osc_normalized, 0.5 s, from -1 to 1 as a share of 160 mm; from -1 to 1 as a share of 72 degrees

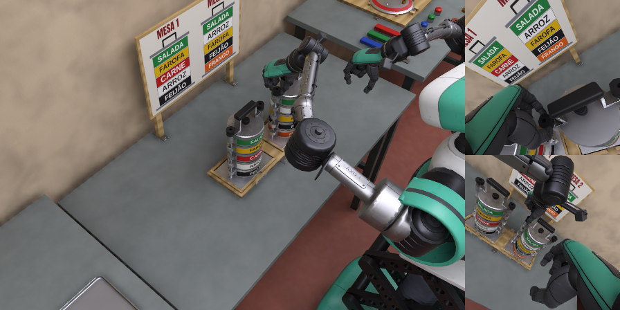R 400 -129 330, 0 0 -100, 100 -1 0, 26, tips 15 18 124, 15 75 125, 7 43 74, -10 40 66, -21 39 60. L 620 -48 244, 0 0 -100, -99 -14 0, 12, tips 15 -27 124, 15 -63 125, 6 -45 63, -10 -43 56, -22 -42 51. Base. Camera 36 869 1201, 41 -50 -76, -77 -64 0

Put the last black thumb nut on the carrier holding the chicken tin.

[0.000, 0.000, 0.000, 0.000, 0.000, 0.000, 0.46, 0.000, 0.000, 0.000, 0.000, 0.000, 0.000, 0.000, 0.000, 0.000, 0.000, 0.000, 0.000, 0.000, 0.000, 0.000, -0.003, -0.005, 0.004, 0.001, -0.004, -0.260, 1.00, -0.001, 0.004, 0.004, 0.000, -0.008, 0.003, 0.000, 0.000, 0.000, 0.000, 0.000, 0.000, 0.000, 0.000, 0.000, 0.000, 0.000, 0.000]
